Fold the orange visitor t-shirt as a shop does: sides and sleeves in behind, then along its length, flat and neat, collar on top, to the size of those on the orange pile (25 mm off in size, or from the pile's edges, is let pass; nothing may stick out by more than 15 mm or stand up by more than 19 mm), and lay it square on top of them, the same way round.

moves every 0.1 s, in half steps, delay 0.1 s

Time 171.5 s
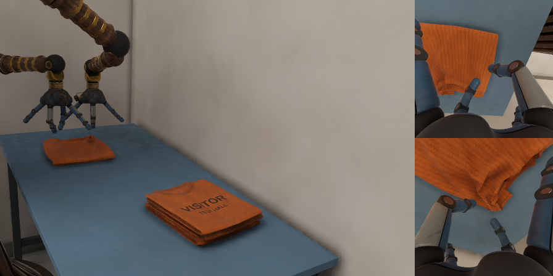C517 R364645748500600499474500597054t500463679i645500659m500537679r355500659e410537662 L342634684500600500490500400034t500527679i646500657m500474679r354500657e243567716

R484510509502532501500 L510500480500484500500
R484508509502532501500 L510500480500486500500
R485508507500530500500 L510500480500486500500
R485508507501530498500 L509498482501486498500
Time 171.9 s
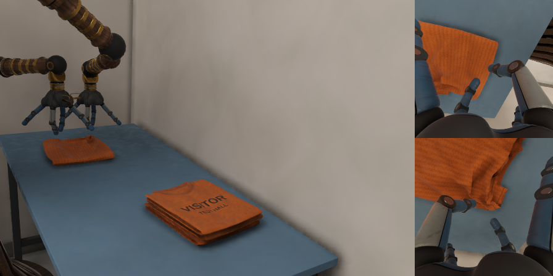C517 R360647751500600500500500600054t500463679i645500659m500537679r355500659e406539664 L345635679499600500501500400034t500527679i646500657m500474679r354500657e246570711

R486506510503530499500 L507500481501488498500
R486506508500528500500 L507500481500488500500
R487506506500524500500e481502512 L509500482500488500500
R488506504502524501500 L508500486502490501500
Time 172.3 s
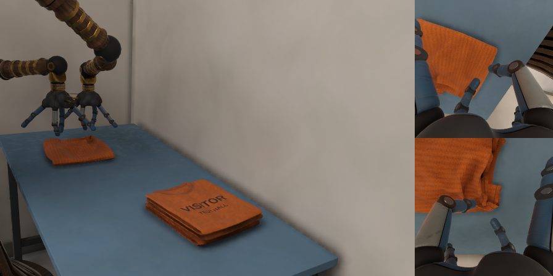C517 R357649753500600499522501597054t500463679i645500659m500537679r355500659e401542665 L347635676500600499512499401034t500527679i646500657m500474679r354500657e248573706

R489504507502522501500 L506500485502490501500
R490506505500520500500 L506500485501490498500
R492504505501518498500 L505498487501492498500
R492504503501516498500 L504498491500494500500
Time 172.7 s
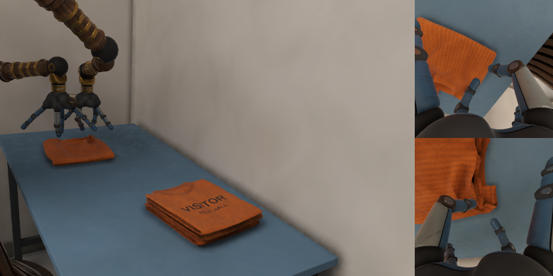C517 R355651755500600500539500592054t500463679i645500659m500537679r355500659e398543666 L349635673500600500520500402034t500527679i646500657m500474679r354500657e249575702

R494500500 L502500494
R497498497502502501500
R499498497
R499498497500500500500 L499498497
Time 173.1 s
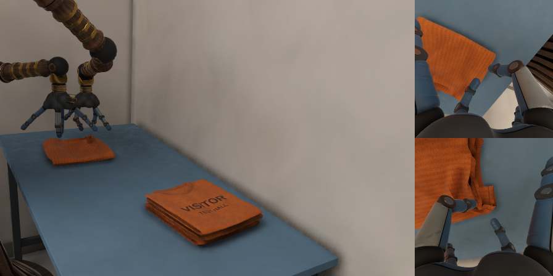C517 R354651755500600500544500590054t500463679i645500659m500537679r355500659e396544667 L349635672499600500522500402034t500527679i646500657m500474679r354500657e250576700

R501498496t500503500m500496500
R508494484500496500500t500504499m500494498 L500504496
R518490468502490501500t500513495i498500502m500481492r502500501 L502508494503500499500
R527490457504486501500t500502499i501500499m500497499r499500499e548502465 L502512494
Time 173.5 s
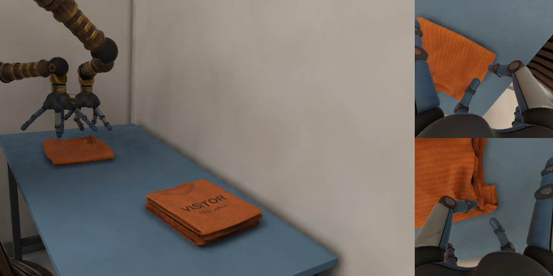C517 R355651753500600500542500591046t500467678i645500659m500532678r355500659e398544665 L349636672500600500521500402034t500527679i646500657m500474679r354500657e250576700

R533492448502486501500t500508497i499500501m500489495r501500500e550500459 L503514493502498501500
R537492443502484501500t500496503i502500498m500508504r495500496e550502453 L503514493504498501500
R537494441502482501500e550502446 L503516493
R539496438503482499500r495500496e551500445 L503516493504500500500
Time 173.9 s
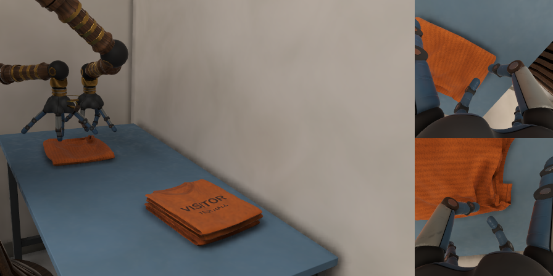C517 R363649742499600503530497595036t500471677i644500660m500527676r359500662e410545654 L350639671499600502522503403034t500527679i646500657m500474679r354500657e251576699

R540496434502480501500i503500497r496500496e551496440 L501518492504500500500
R543498433502478501500t500499500r498500498e549494437 L501518492504500501500
R545500432502478501500e548490437 L503518493504500501500
R546502430502480501500e545488438 L503520493504500500500
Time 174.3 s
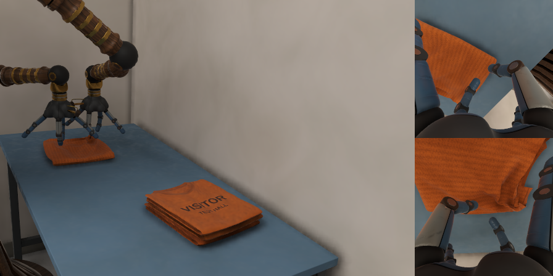C517 R372649727498600506514494599044t500468679i644500660m500532679r354500658e422544640 L351643669498600505522506403034t500527679i646500657m500474679r354500657e253577697

R543502431502480501500e543484437 L501518492504500500500
R541504432503480499500e540484440 L501518492
R542504435503480499500 L501518492504500500500
R539506438502480501500 L500516494
